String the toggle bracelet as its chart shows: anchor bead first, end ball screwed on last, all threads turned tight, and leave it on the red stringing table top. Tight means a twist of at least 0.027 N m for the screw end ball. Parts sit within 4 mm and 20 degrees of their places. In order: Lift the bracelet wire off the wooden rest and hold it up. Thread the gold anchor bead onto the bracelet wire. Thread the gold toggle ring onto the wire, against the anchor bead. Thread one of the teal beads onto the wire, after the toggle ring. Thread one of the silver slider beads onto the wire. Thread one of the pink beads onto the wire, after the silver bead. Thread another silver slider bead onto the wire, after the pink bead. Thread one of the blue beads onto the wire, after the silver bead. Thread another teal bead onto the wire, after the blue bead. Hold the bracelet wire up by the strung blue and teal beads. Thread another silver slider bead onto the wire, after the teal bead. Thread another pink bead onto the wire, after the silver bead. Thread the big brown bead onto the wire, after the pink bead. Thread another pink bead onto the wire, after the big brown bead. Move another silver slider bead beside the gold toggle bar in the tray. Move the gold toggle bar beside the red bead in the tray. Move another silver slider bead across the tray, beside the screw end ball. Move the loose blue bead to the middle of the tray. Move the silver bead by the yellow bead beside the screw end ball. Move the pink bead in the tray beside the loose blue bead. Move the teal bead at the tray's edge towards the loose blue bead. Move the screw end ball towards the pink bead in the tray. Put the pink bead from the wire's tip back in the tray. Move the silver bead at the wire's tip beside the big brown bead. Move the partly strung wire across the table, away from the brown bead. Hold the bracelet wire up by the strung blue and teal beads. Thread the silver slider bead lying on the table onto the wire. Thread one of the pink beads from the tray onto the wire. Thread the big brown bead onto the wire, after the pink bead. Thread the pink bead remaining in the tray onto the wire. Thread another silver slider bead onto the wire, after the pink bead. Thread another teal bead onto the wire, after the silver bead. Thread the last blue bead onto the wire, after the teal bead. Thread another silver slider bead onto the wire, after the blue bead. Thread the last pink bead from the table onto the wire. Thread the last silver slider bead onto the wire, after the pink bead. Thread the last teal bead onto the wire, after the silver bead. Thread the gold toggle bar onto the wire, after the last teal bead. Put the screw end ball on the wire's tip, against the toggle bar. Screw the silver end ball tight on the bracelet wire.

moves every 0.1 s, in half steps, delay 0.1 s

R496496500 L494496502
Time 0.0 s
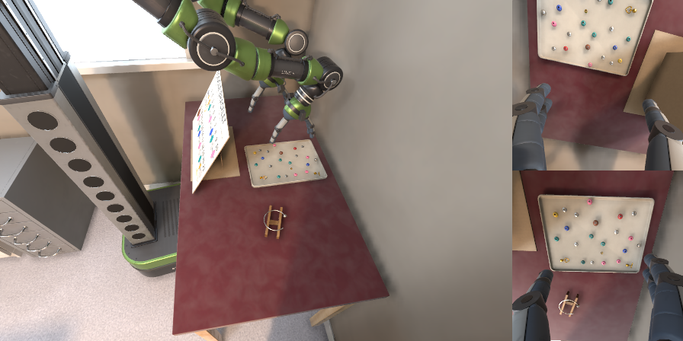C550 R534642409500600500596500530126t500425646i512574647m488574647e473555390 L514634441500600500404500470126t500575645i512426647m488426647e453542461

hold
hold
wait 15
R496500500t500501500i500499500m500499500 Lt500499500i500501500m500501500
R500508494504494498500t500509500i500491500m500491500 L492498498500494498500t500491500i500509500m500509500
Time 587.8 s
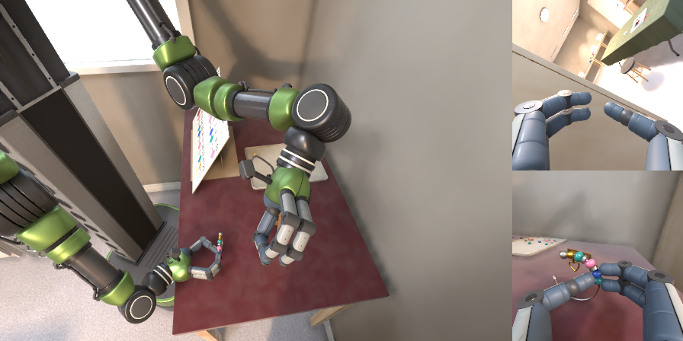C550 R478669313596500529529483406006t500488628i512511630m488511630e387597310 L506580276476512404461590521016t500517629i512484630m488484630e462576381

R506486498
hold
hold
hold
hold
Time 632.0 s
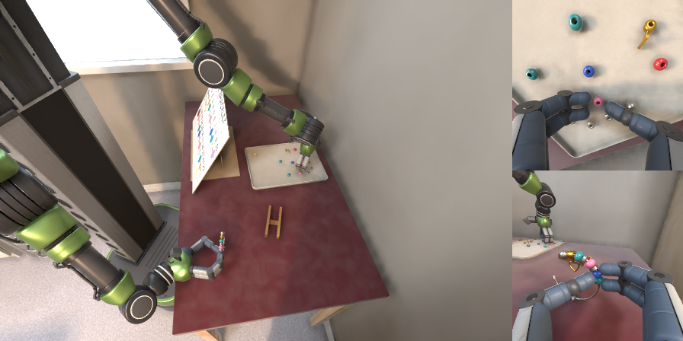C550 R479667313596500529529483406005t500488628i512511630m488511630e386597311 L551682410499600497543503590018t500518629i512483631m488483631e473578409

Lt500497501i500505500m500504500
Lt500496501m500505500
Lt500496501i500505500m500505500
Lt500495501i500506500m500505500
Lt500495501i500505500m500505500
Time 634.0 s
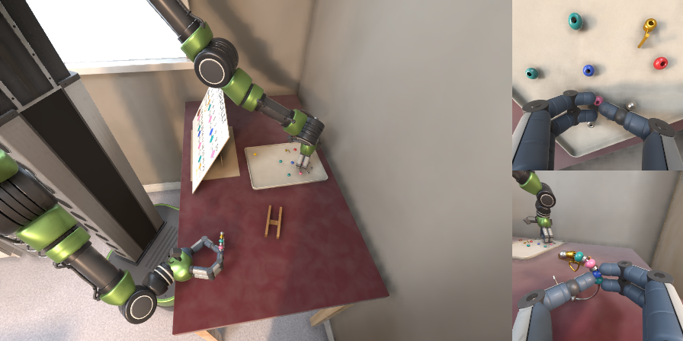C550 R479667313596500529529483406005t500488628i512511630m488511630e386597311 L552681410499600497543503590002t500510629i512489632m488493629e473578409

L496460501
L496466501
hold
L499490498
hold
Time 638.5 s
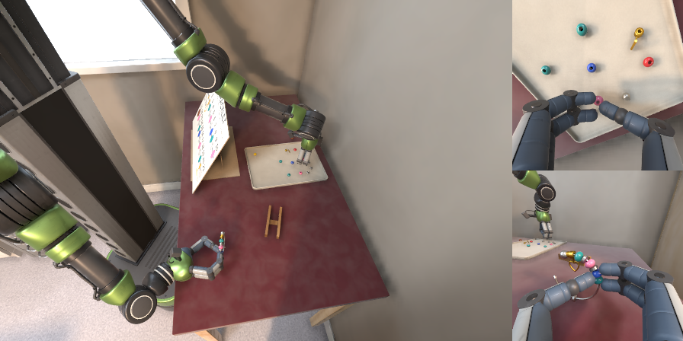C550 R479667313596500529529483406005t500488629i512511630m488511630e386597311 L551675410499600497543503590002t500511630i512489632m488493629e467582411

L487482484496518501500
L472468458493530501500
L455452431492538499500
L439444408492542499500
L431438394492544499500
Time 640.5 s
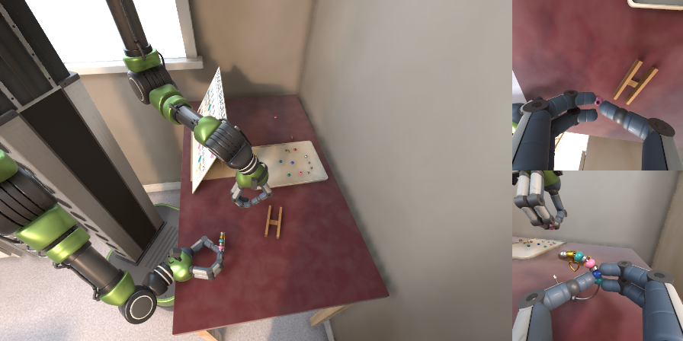C550 R479667312596500529529483406005t500488629i512511630m488511630e386597311 L496656344497598480599506512002t500511630i512489632m488493629e421598415

L402544430489548486500
L427538448490542488500
L452526466491532489500
L476516483494520492500
hold
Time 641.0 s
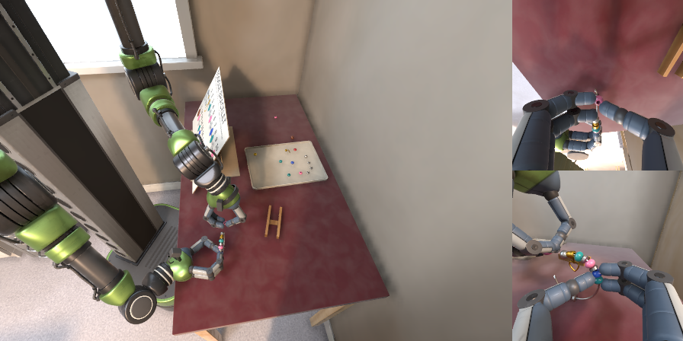C550 R479667312596500529529484406005t500488629i512511630m488511630e386597311 L479663331498597475599497483002t500511630i512489632m488493629e416598420

hold
hold
hold
L500500503
hold
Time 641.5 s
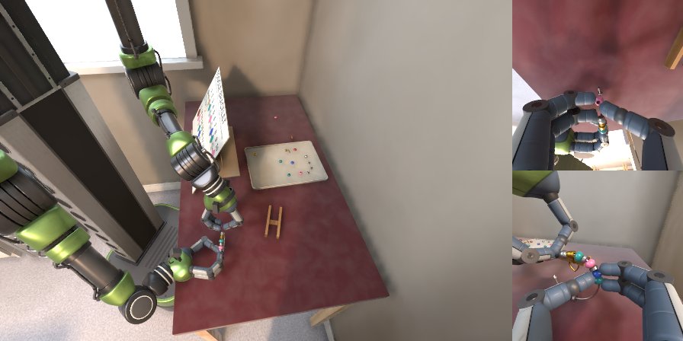C550 R479667312596500529529483406005t500488629i512511630m488511630e386597311 L478664330499596473598495479002t500511630i512489632m488493629e416598421

hold
hold
hold
hold
hold
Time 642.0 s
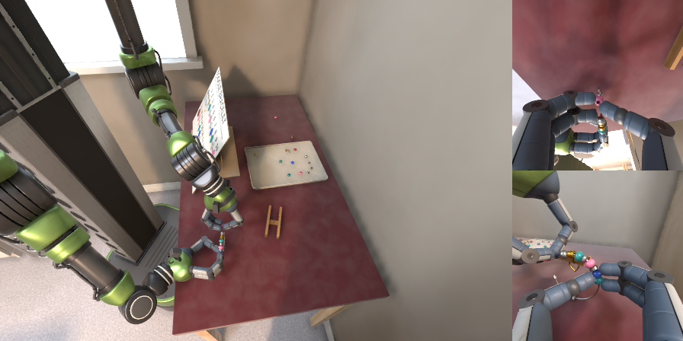C550 R479667312596500529529483406005t500488629i512511630m488511630e386597311 L478664330499596473598495479002t500511630i512489632m488493629e416598421

hold
hold
hold
hold
hold
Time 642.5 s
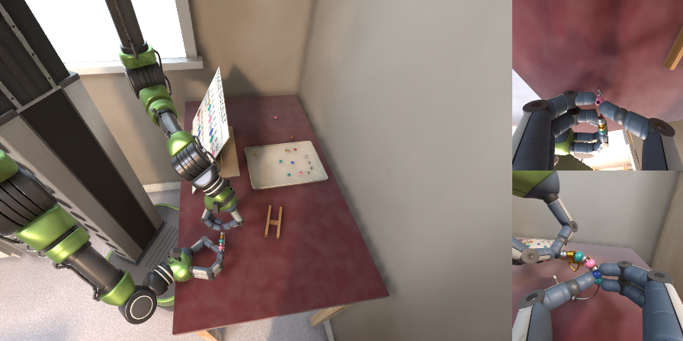C550 R479667312596500529529483406005t500488629i512511630m488511630e386597311 L478664330499596473598495479002t500511630i512489632m488493629e416598421

hold
hold
hold
Rt500504498i500495497
hold
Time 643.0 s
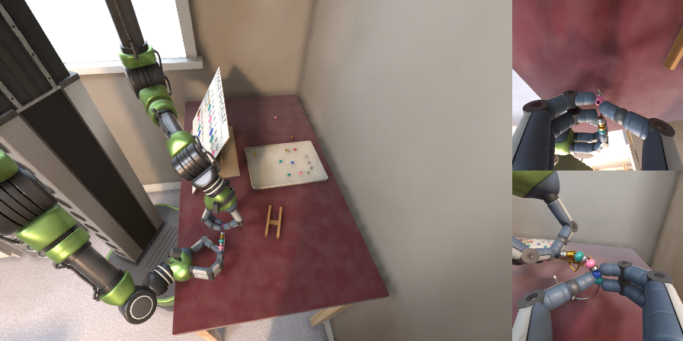C550 R479667312596500529529483406005t500488629i512511630m488511630e386597311 L478664330499596473598495479002t500511630i512489632m488493629e416598421

hold
L499512498
L499524496
L499532493
L499530493
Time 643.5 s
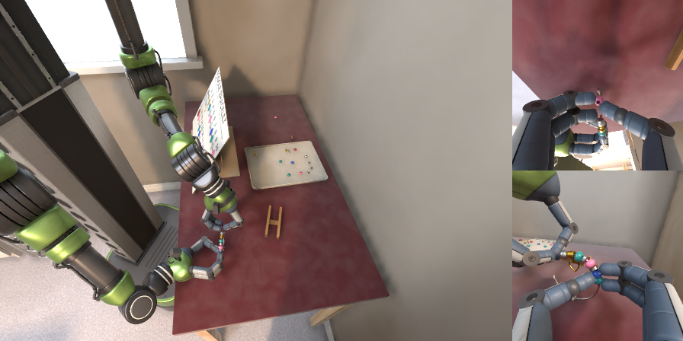C550 R479667312596500529529483406005t500488629i512511630m488511630e386597311 L478666330499596473598495479002t500511630i512489632m488493629e416598420

L499524496
L500516497
L499512498
L499508498
L499508498
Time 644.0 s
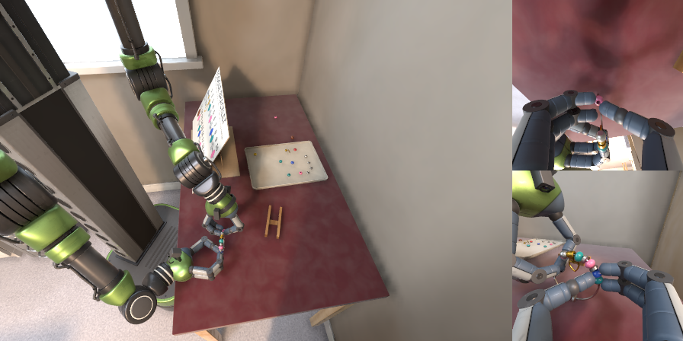C550 R479667312596500529529483406005t500488629i512511630m488511630e386597311 L478670329499596473598495479002t500511630i512489632m488493629e417598419

hold
hold
L498500501
L498500501
hold
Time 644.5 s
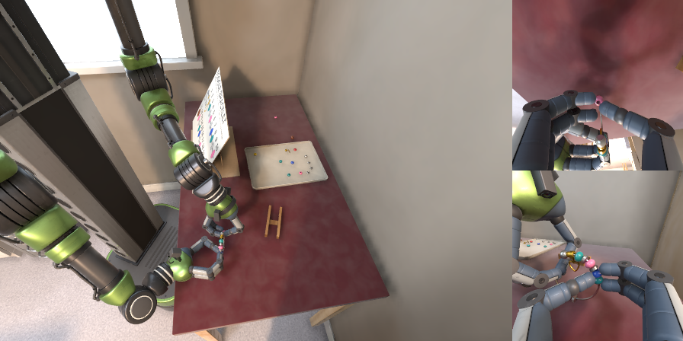C550 R479667312596500529529484406005t500488629i512511630m488511630e386597311 L478672328499596473598495479002t500511630i512489632m488493629e417598418

hold
hold
hold
hold
hold
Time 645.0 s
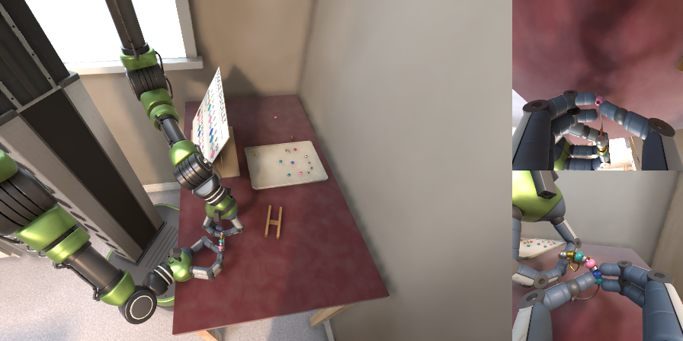C550 R479667312596500529529483406005t500488629i512511630m488511630e386597311 L478672328499596473598495479002t500511630i512489632m488493629e417598418

hold
hold
hold
Lt500497498i500505497
hold
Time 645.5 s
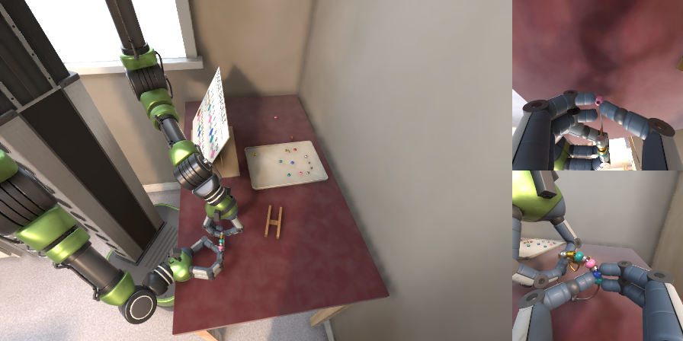C550 R479667312596500529529483406005t500488629i512511630m488511630e386597311 L478672328499596473598495479002t500511630i512489632m488493629e417598418

hold
hold
hold
hold
hold
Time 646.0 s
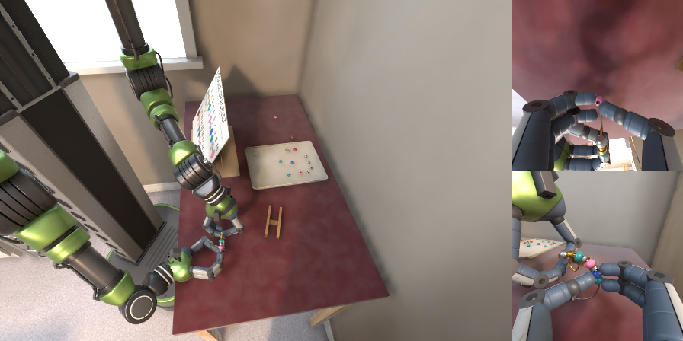C550 R479667312596500529529483406005t500488629i512511630m488511630e386597311 L478672328499596473598495479002t500510630i512489632m488493629e417598418

hold
hold
hold
hold
hold
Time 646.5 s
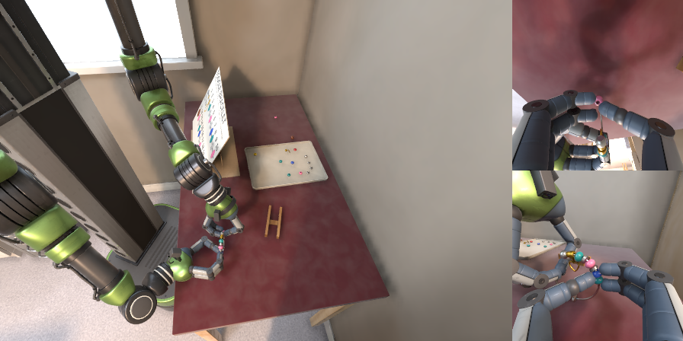C550 R479667312596500529529483406005t500488629i512511630m488511630e386597311 L478672328499596473598495479002t500510630i512489632m488493629e417598418

hold
hold
L498502501
L499504498
L499508498
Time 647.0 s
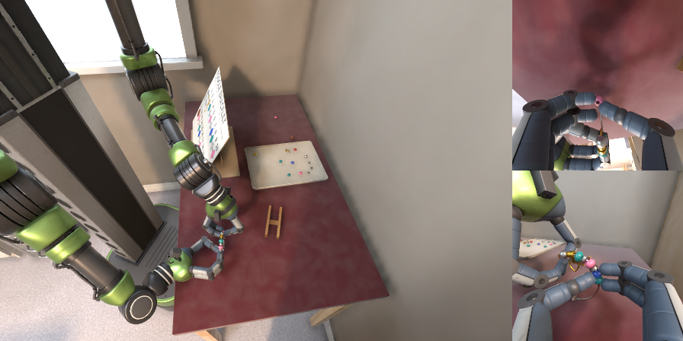C550 R479667312596500529529483406005t500488629i512511630m488511630e386597311 L478672328499596473598495479002t500510630i512489632m488493629e417598418

L497508497
hold
hold
hold
L498500501
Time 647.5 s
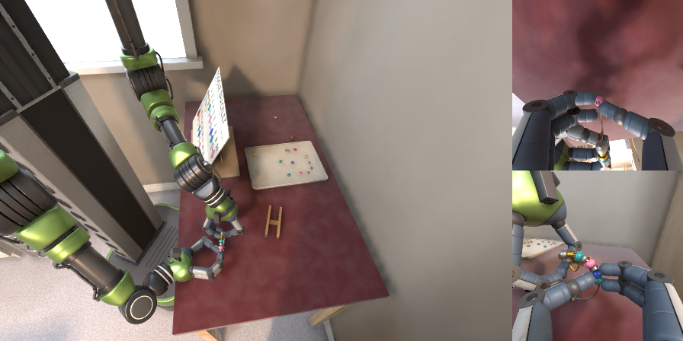C550 R479667312596500529529484406005t500488629i512511630m488511630e386597311 L478673328499596473598495479002t500510630i512489632m488493629e418598417

hold
hold
hold
hold
L500500503
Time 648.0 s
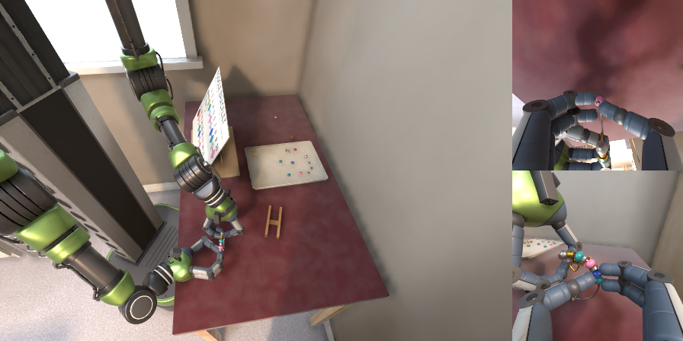C550 R479667312596500529529483406005t500488629i512511630m488511630e386597311 L478673328499596473598495479002t500510630i512489632m488493629e418598417

hold
hold
hold
hold
hold
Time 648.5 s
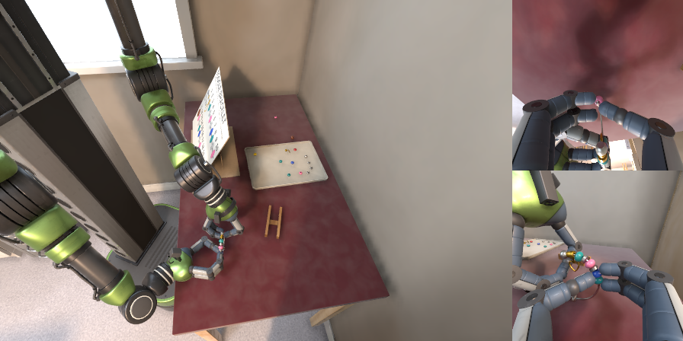C550 R479667312596500529529483406005t500488629i512511630m488511630e386597311 L478674328499596473598495479002t500510630i512489632m488493629e418598417

hold
hold
hold
hold
hold
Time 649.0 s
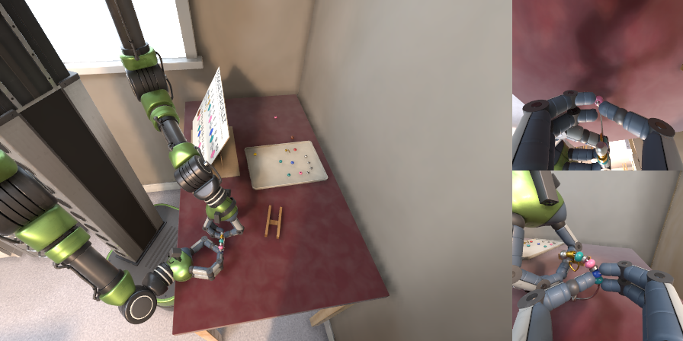C550 R479667312596500529529484406005t500488629i512511630m488511630e386597311 L478674328499596473598495479002t500510629i512489632m488493629e418598417

hold
Lt500499499i500504497
Li500501499
Lt500501500i500499500m500499500
Lt500502500i500498500m500498500
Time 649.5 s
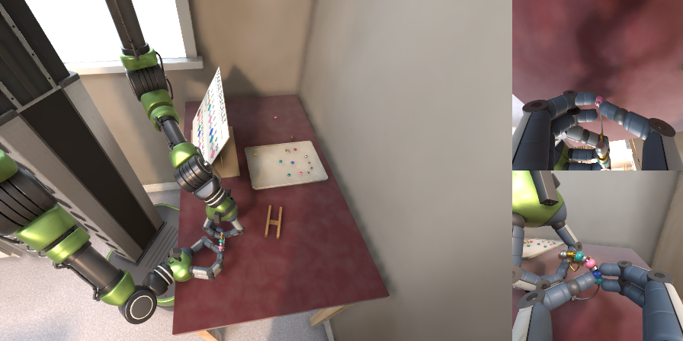C550 R479667312596500529529484406005t500488629i512511630m488511630e386597311 L478674328499596473598495479002t500511629i512489632m488493629e418598417

Lt500504500i500497500m500496500
L498498501t500506500i500494500m500493501
Lt500506500i500494499m500492501
Li500496499m500493501
Li500499499
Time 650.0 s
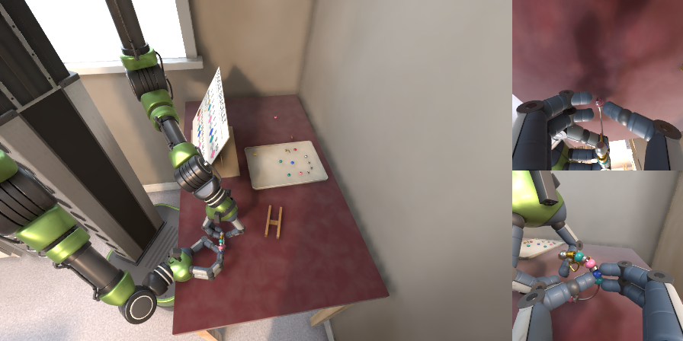C550 R479667312596500529529483406005t500488629i512511630m488511630e386597311 L478674328499596473598495479014t500516629i512484632m488487630e418598417

Lt500501500
hold
L500496503
L500492503
L499482506
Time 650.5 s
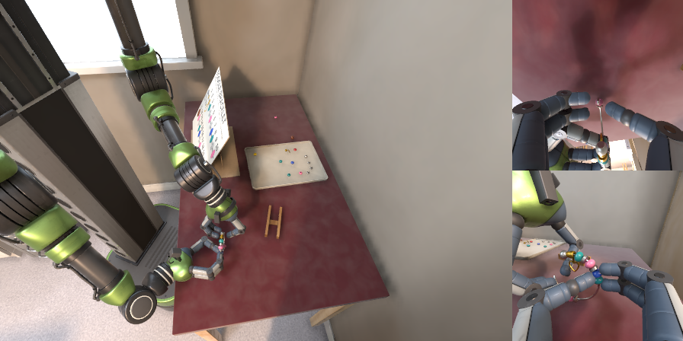C550 R479667312596500529529483406005t500488629i512511630m488511630e386597311 L478673328499596473598495479019t500518630i512482631m488483630e418598418

L499476508498498501500t500501500m500499501
L499478508493486511500
L501484507483472521500
L501490507475458530500
L501494507472448535500
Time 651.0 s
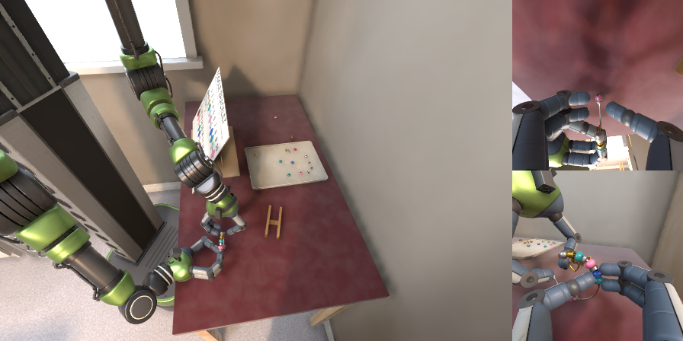C550 R479667312596500529529483406005t500488629i512511630m488511630e386597311 L478670329497596471599498484020t500519630i512482631m488482631e417598419

L502494509469442538500
L501494507470438539500
L503494507469436538500
L502494506470436537500
L503494507472436535500
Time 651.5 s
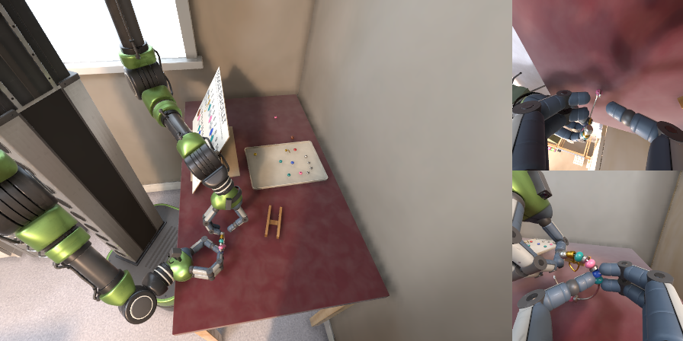C550 R479667312596500529529483406005t500488629i512511630m488511630e386597311 L478669329490586450595523519020t500519630i512482631m488482631e416598421

L503492507473434534500
L502492509473432534500
L502492509474432531500
L502492509475432530500
L503492510475430530500
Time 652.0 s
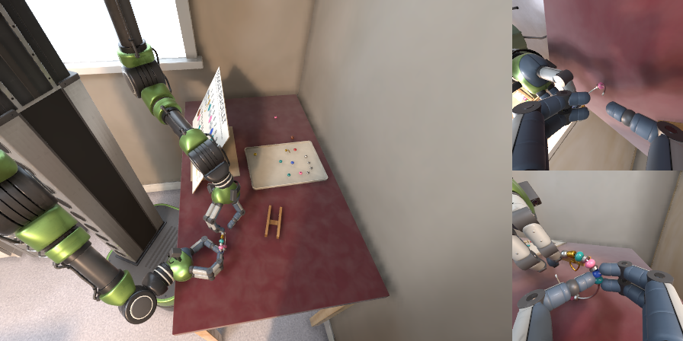C550 R479667312596500529529483406005t500488629i512511630m488511630e386597311 L479667330498573432572549550020t500519630i512482631m488482631e413598423

L505490509477430529500
L505488509478428528500
L505486509478428528500
L506488511480428526500
L507488512479428525500
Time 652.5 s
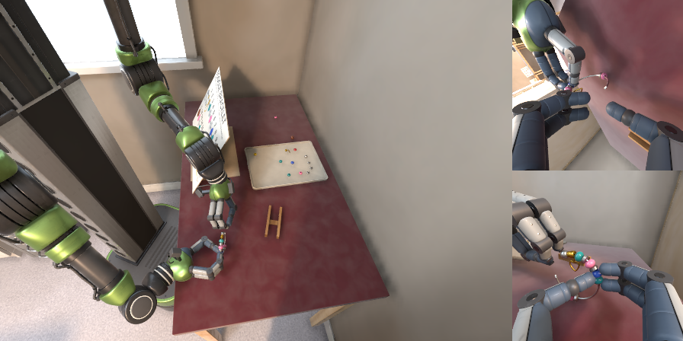C550 R479667312596500529529483406005t500488629i512511630m488511630e386597311 L481665331519563425533568566020t500519630i512482631m488482631e411597426

L508486514480426523500
L508484514480426523500
L510484515482426522500
L510484515483426521500
L513482516483424521500
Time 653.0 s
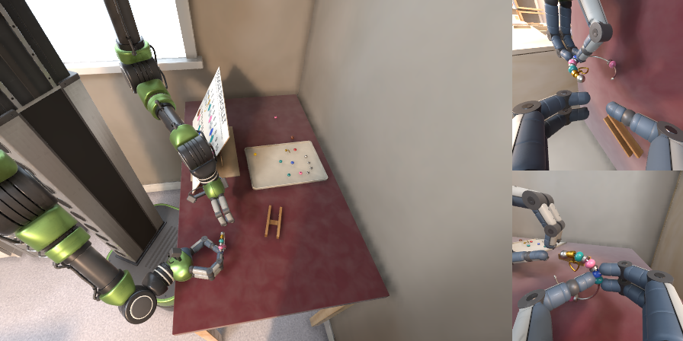C550 R479667312596500529529483406005t500488629i512511630m488511630e386597311 L483663334544559432489578561020t500519630i512482631m488482631e410597428

L512482518483424521500
L516480520485424520500
L518480522484424518500
L519478523485424517500
L520478528485424517500
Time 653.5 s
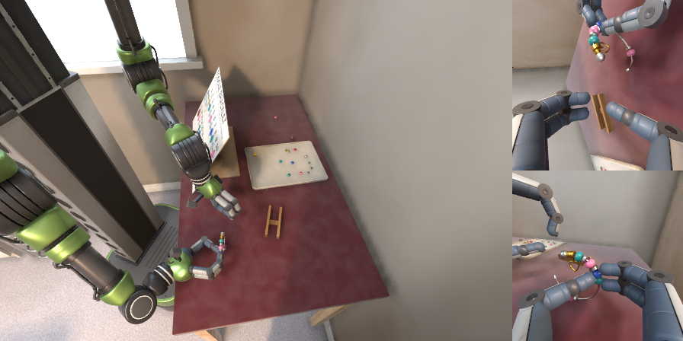C550 R479667312596500529529483406005t500488629i512511630m488511630e386597311 L487659338565560454453580538020t500519630i512482631m488482631e411597427

L521478529485424517500
L523478532485422517500
L526478536487422516500
L528478539486422514500
L529478543486422514500
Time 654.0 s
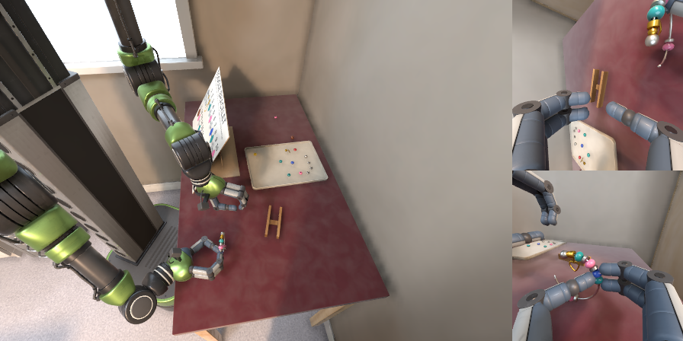C550 R479667312596500529529483406005t500488629i512511630m488511630e386597311 L491656344574565484434575501020t500519630i512482631m488482631e414598424

L532478546486422514500
L534478549486422514500
L537480555486422514500
L540480560486422514500
L541482567484422513500
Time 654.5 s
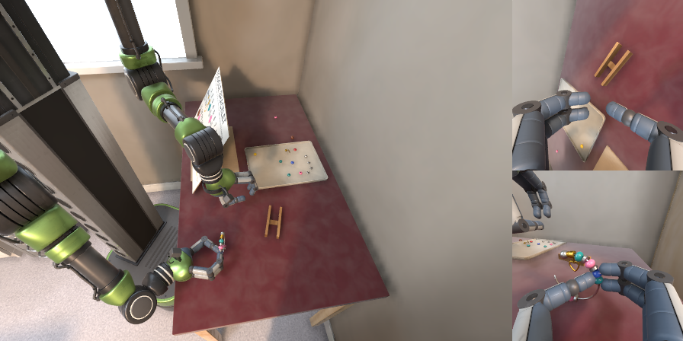C550 R479667312596500529529483406005t500488629i512511630m488511630e386597311 L498652353568572515437567460020t500519630i512482631m488482631e417598419

L545482572484424513500
L547484578485424510500
L547486581485428510500
L534490562488446507500
hold
